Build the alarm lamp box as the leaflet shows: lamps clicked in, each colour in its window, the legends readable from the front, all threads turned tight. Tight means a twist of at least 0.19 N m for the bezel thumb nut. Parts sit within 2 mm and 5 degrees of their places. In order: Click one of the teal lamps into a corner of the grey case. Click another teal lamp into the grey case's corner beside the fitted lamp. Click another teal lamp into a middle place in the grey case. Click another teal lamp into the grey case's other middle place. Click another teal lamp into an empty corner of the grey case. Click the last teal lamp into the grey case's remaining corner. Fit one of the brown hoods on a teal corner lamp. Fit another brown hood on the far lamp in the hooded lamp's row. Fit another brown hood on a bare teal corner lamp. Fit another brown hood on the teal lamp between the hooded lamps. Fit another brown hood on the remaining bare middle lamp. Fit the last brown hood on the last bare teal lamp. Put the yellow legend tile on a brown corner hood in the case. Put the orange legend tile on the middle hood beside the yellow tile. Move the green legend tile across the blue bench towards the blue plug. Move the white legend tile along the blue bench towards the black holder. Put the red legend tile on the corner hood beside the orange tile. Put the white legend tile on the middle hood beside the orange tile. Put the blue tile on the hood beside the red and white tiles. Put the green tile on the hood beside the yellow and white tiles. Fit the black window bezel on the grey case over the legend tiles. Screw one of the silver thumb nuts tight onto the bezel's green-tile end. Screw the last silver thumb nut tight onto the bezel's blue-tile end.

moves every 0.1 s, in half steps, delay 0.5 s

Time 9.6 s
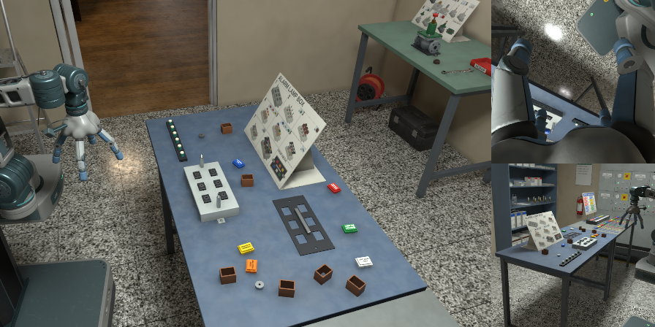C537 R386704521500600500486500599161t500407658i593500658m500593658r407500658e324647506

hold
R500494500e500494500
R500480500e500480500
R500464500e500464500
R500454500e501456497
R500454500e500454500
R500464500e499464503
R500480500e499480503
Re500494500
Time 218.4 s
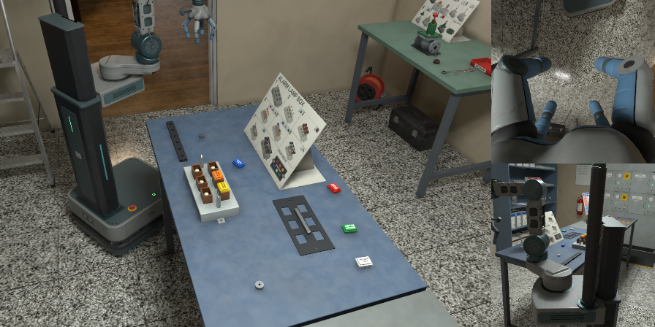C537 R454708789500600500517500599100t500441657i559500657m500559658r441500657e394636748

B538497447
B535498451
B531498457
R498500501 B527498463
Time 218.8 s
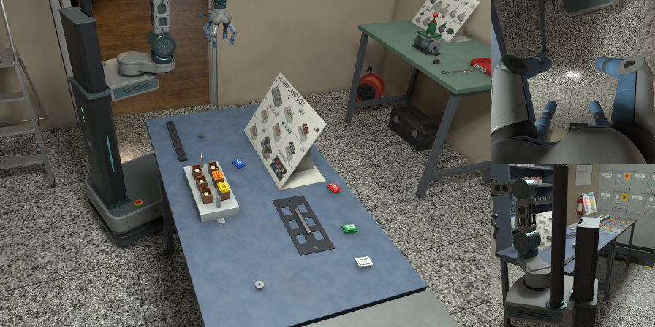C537 R478708776500600500538500592100t500441657i559500657m500559658r441500657e411636749

B523498469
B519499476
B515499482
B511499487
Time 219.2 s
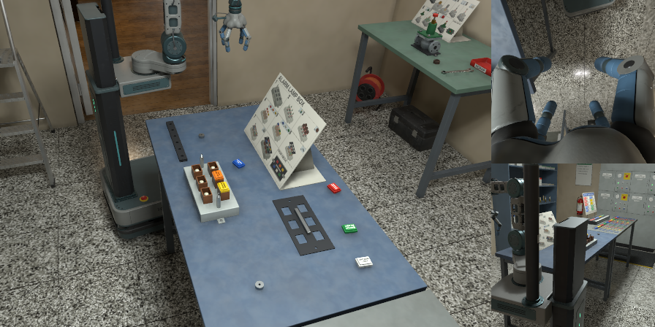C537 R495708763500600500553500585100t500441657i559500657m500559658r441500657e424636748

R499498503 B506499492
B503499497
R498498501 B504499498
B510499498
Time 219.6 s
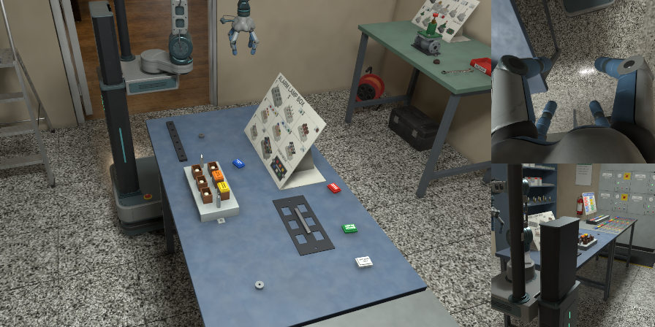C537 R503708756500600500561500579100t500441657i559500657m500559658r441500657e431636747

B518499500
B526499504
R503502501 B533500508
B540500511
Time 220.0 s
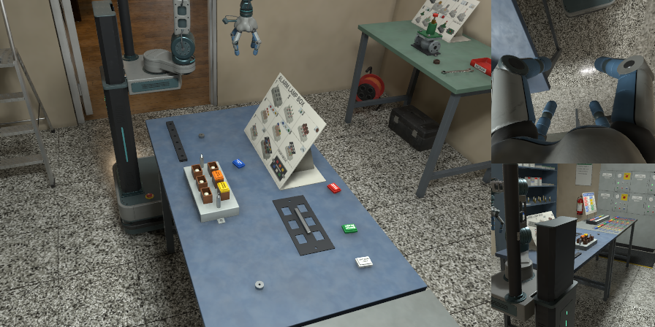C537 R505708755501600500562500579100t500441657i559500657m500559658r441500657e433636747

B546501511
B551501510
B556501508
B560502507
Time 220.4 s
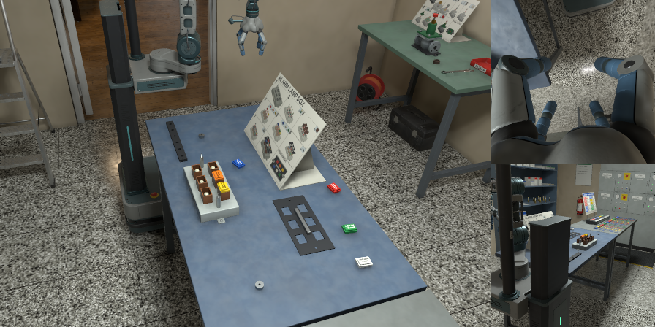C537 R515708756501600500563500577100t500441657i559500657m500559658r441500657e443636749

B564502507
B567502505
B569502503
B569502502
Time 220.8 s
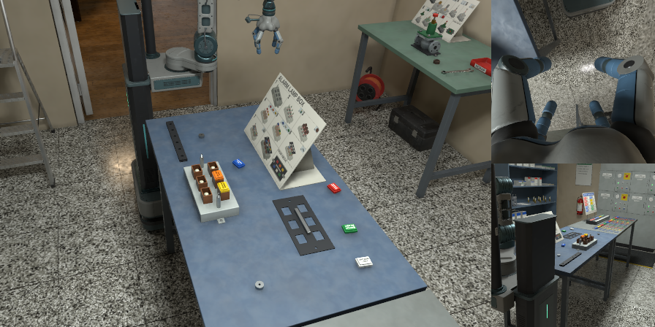C537 R536708764501600500563500578100t500441657i559500657m500559658r441500657e465636757

B570502500
B570502499
B568502498
B566501497
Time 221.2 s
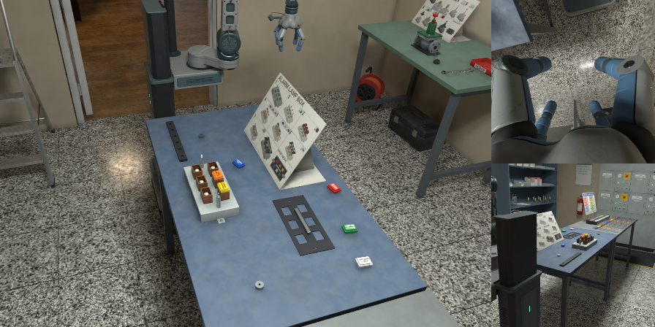C537 R565708775501600500562500579100t500441657i559500657m500559658r441500657e493636767

B563501497
B560501498
B556501498
B550501497
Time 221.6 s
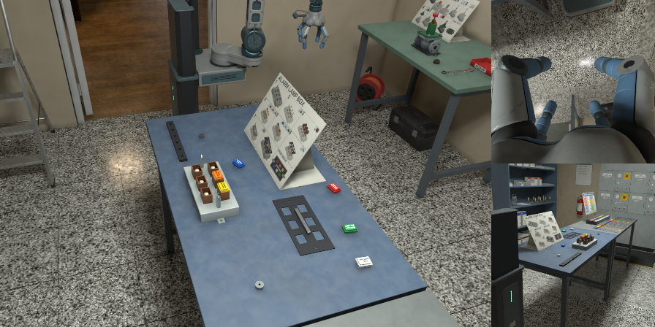C537 R594708786500600500561500579100t500441657i559500657m500559658r441500657e522636777

B544501497
B539501498
B533501498
B525501498
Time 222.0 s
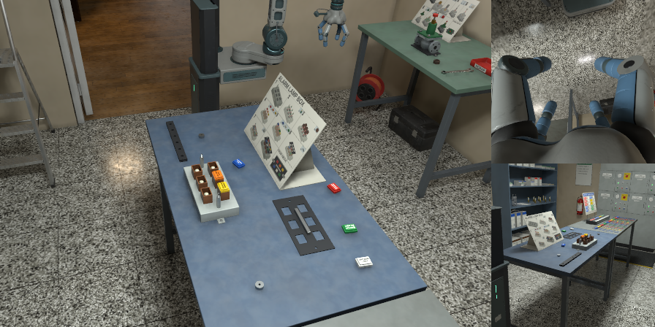C537 R620708794500600500561500579100t500441657i559500657m500559658r441500657e548636786

B517501497
B510501497
B504501498
B503501496
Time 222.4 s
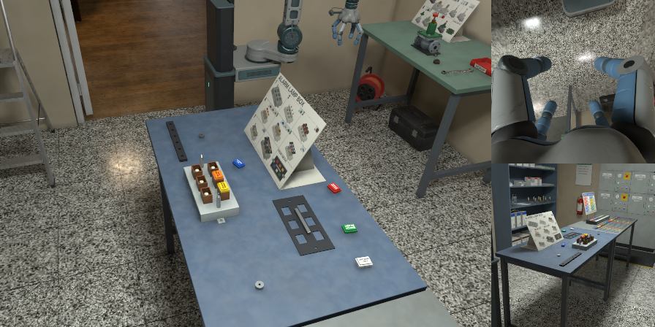C537 R636708800500600500561500579100t500441657i559500657m500559658r441500657e565636792

B506501491
B511500483
B515500474
B518500466
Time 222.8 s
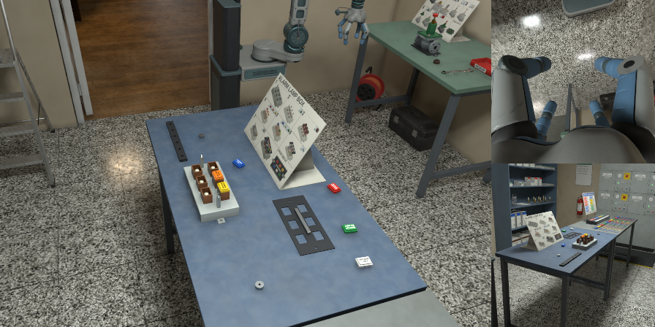C537 R641708801500600500562500578100t500441657i559500657m500559658r441500657e569636793

R499500498 B522500459
B526499452
B529499444
B532498438
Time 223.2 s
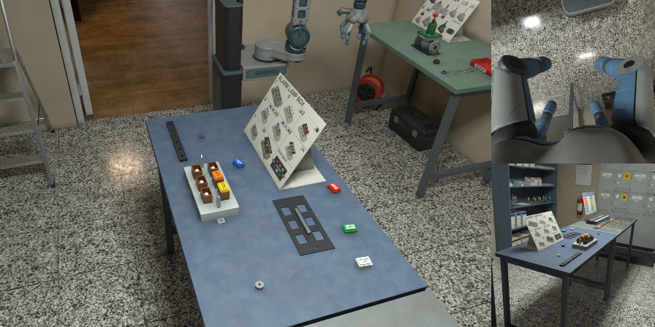C537 R645708797501600500565500576100t500441657i559500657m500559658r441500657e573636793

B536498433
R501500497 B539497430
B541497426
B543496422
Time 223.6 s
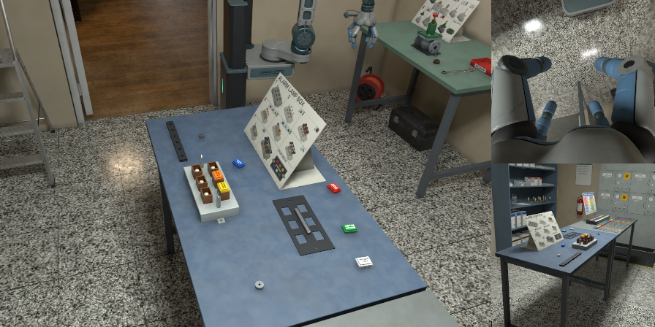C537 R653708784500600500574500567100t500441657i559500657m500559658r441500657e581636789

B545496420
B547495419
B548495418
B549495418
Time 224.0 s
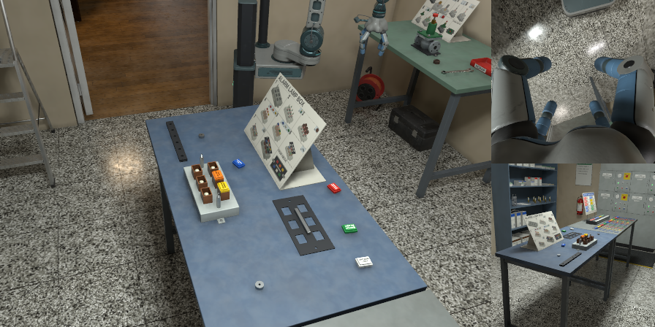C537 R661708762500600500586500551100t500441657i559500657m500559658r441500657e592636781

B550495418
B550495418
B550495419
B550495421
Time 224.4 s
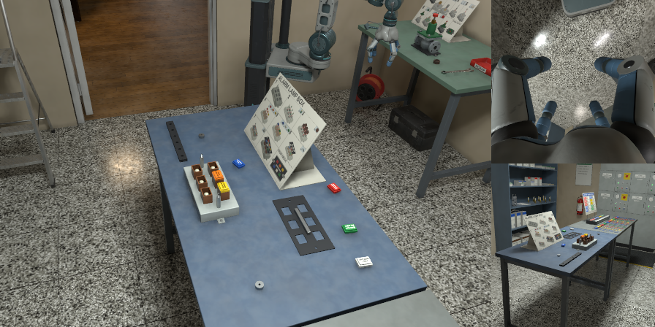C537 R665708733500600499596500528100t500441657i559500657m500559658r441500657e603636768

B549495422
B547495424
B545496427
B544496430
